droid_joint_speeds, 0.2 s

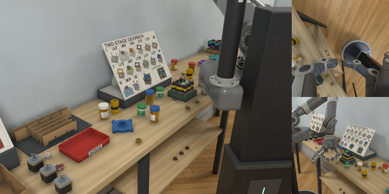R joints -32 54 -73 126 48 67 60, 437 -191 180, 0 0 -100, -94 -34 0, 14, tips 0 -19 158, 30 125 157, 0 18 160, -30 124 157. Torso joints 893. Base. Camera -797 468 647, 90 -8 -44, -8 -100 1

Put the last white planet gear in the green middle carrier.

[0.01, 0.01, 0.01, -0.01, 0.00, 0.00, 0.01, 0.91, 0.000, 0.000, 0.000, 0.000, 0.000, 0.000, 0.000, 0.000, 0.000, 0.000, 0.000, 0.000, 0.000, 0.000, 0.000, 0.53]
